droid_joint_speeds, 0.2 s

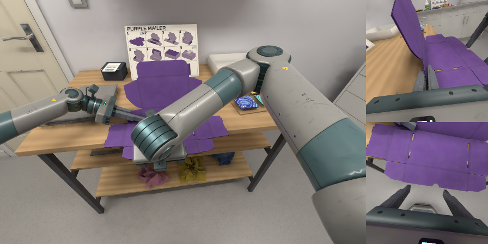R joints 96 11 -97 134 -109 95 -55, 447 8 -2, 40 -1 -92, -2 -100 0, 110. L joints 77 43 -85 85 -39 52 -75, 667 84 19, -2 -89 -45, -100 2 0, 7. Torso joints 530. Base. Camera 137 -12 462, 73 -12 -67, -16 -99 0

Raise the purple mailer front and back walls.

[0.03, 0.19, 0.22, -0.34, 0.56, -0.24, -0.56, 0.14, 0.00, 0.00, 0.00, 0.00, 0.00, 0.00, 0.00, 0.94, 0.001, 0.000, 0.000, 0.00]
